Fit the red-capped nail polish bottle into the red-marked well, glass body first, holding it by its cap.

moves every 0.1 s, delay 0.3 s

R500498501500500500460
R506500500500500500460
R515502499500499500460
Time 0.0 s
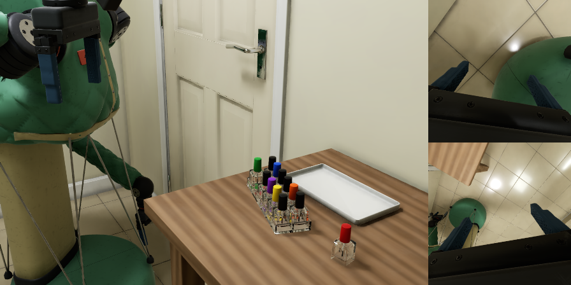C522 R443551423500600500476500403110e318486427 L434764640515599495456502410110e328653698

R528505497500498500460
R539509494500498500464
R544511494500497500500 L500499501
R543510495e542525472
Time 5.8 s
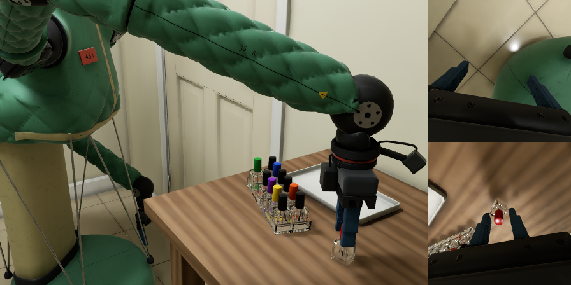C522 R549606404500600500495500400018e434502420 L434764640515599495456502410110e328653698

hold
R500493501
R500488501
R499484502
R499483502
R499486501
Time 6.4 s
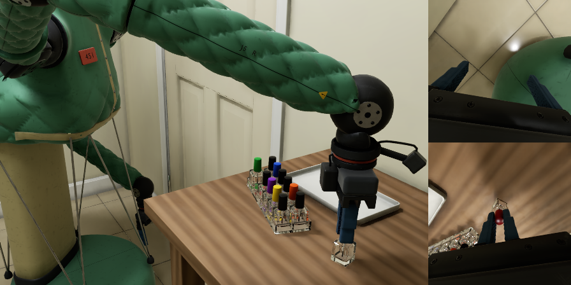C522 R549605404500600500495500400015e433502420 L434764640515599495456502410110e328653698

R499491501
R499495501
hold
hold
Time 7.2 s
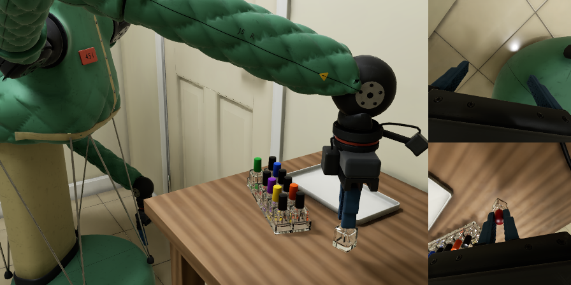C522 R549599404499600500494500400015e431499420 L434764640515599495456502410110e328653698

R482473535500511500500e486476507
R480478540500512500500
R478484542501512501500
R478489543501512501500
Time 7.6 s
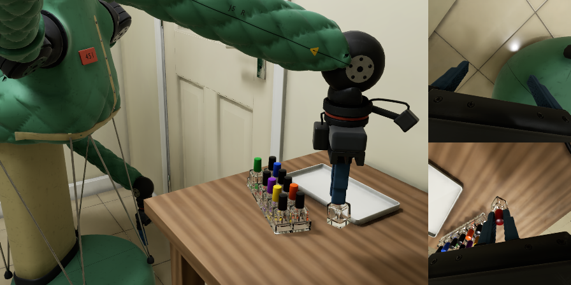C522 R545589413500600500482500402015e425490422 L434764640515599495456502410110e328653698

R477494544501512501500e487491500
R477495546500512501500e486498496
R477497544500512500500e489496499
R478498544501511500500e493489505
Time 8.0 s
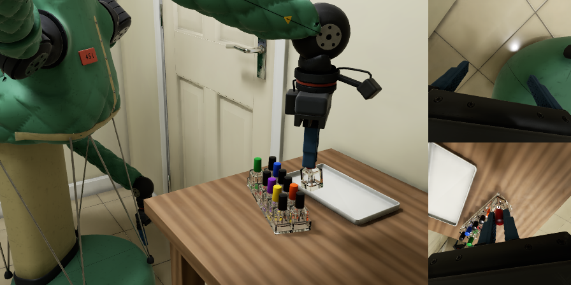C522 R535584431500600500465500406015e418482423 L434764640515599495456502410110e328653698

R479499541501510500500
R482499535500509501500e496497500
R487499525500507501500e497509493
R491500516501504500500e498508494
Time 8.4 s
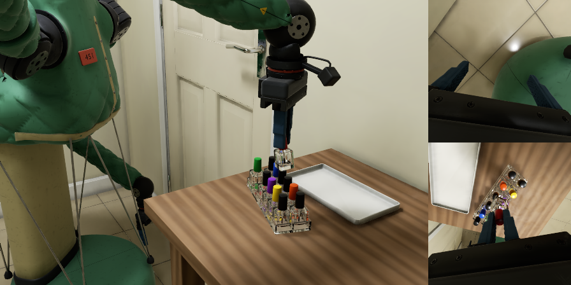C522 R526583449499600500450500414015e413477425 L434764640515599495456502410110e328653698

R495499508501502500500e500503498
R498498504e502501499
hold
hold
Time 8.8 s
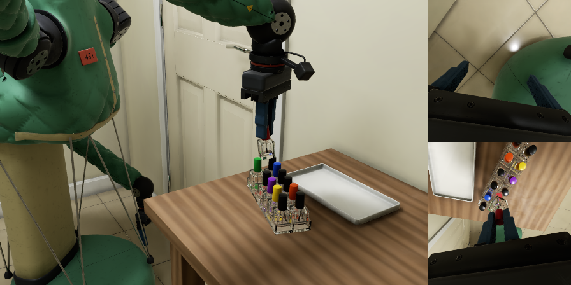C522 R521584458499600501442500418015e411479423 L434764640515599495456502410110e328653698

R499500501502499503500
R499502501505499506500
R499503501505500507500
R499502502504500506500
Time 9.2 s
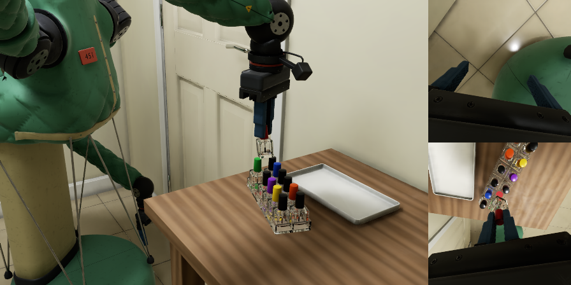C522 R521584458498600501442500419015e412479423 L434765640515599495456502410110e328653698

R499500502502499504500
hold
R499497501500500500500
hold
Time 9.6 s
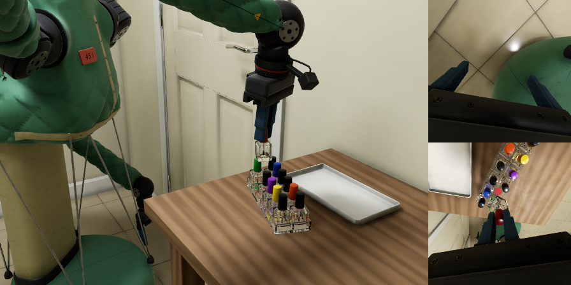C522 R521585458489599508443500418015e415482422 L434764640515599495456502410110e328653698

R499499501
R499503501500501500500
R499507501500502500500
R499514501
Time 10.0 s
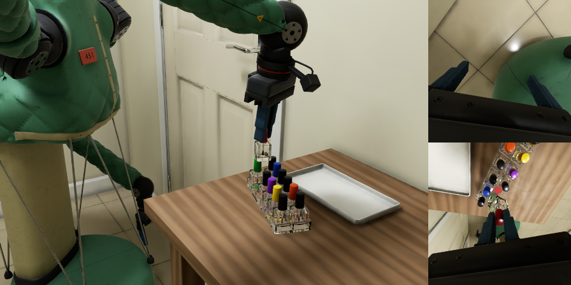C522 R521585458488599508443500418015e415482422 L434764640515599495456502410110e328653698

R499520501
R500522501
R500519501
R499514501
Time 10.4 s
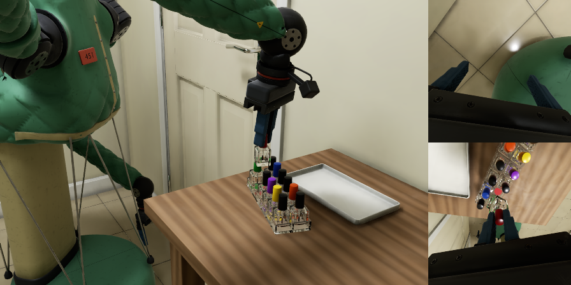C522 R521590458488599508441500419015e417484422 L434764640515599495456502410110e328653698

R499510502
R499506501
R499504501
R499503501
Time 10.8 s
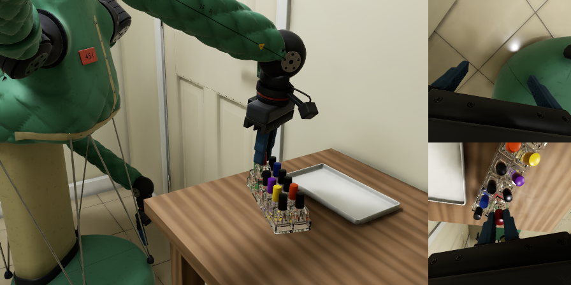C522 R521599458488599508441500419015e420487421 L434764640515599495456502410110e328653698

R499503501
R499503501
R499502501
R499501501
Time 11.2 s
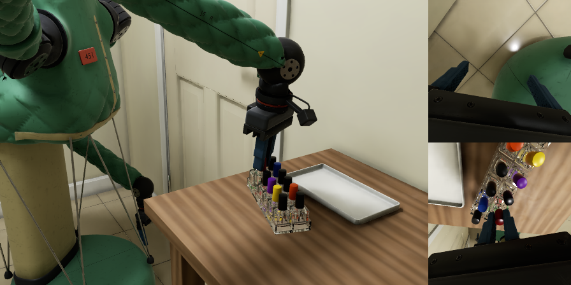C522 R521601458488599508441500419015e421487421 L434764640515599495456502410110e328653698

hold
hold
hold
R499501501
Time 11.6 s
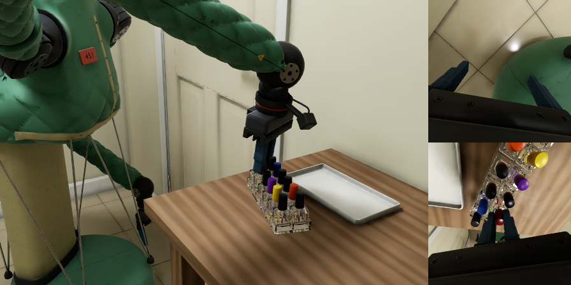C522 R521603458489599508441500419015e421488421 L434764640515599495456502410110e328653698

R499504501
R499505501
R499503501
hold
hold
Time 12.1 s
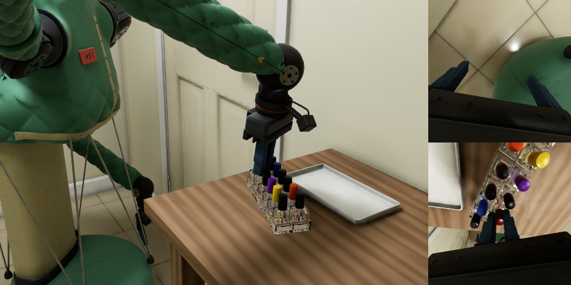C522 R521604458489599508442500419015e422489421 L434764640515599495456502410110e328653698

R499499501500500500519
hold
hold
hold
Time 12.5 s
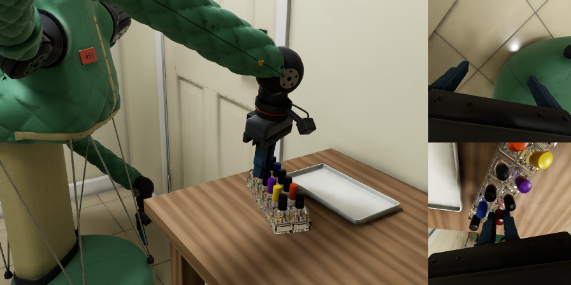C522 R521605458489599508442500419015e422489421 L434764640515599495456502410110e328653698

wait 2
R500495501
R500489501
R499479501
R499469501
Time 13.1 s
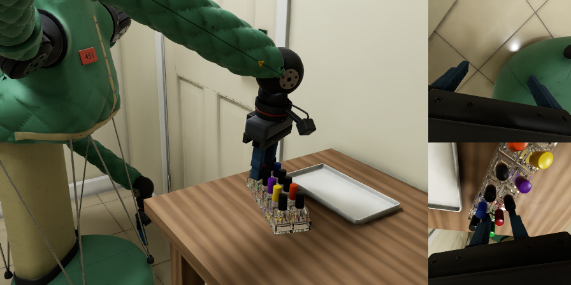C522 R521605458489599508441500419034e422489421 L434764640515599495456502410110e328653698

R499462502500500500516
R499457502
R499461501
R500468501
